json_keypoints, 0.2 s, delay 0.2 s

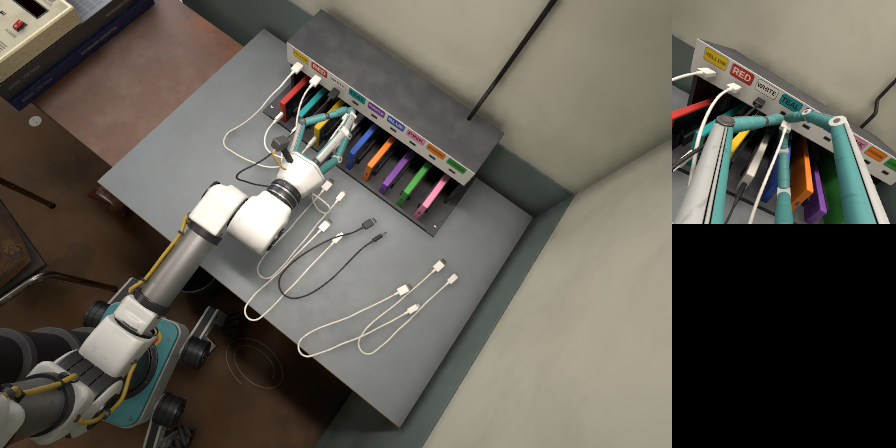R 633 -389 147, 97 -23 -7, -23 -97 0, 2, tips 0 -7 196, 7 3 196, -8 4 197. Base. Camera 180 -464 841, 32 3 -95, 33 -94 8
{"arm": {"points": [516.8, -361.6, 155.5, 635.9, -377.7, 146.7, 630.9, -399.5, 146.7], "thumb": [0.0, -6.5, 195.8], "index": [6.8, 2.7, 196.3], "middle": [-7.9, 4.0, 197.1]}, "base": [0.0, 0.0, 0.000]}

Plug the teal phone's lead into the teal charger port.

{"arm": {"points": [522.2, -363.7, 156.5, 643.5, -370.7, 147.8, 634.2, -410.8, 147.7], "thumb": [0.0, 5.3, 191.5], "index": [-21.1, -3.7, 184.2], "middle": [23.1, -9.0, 182.1]}, "base": [0.0, 0.1, 0.000]}
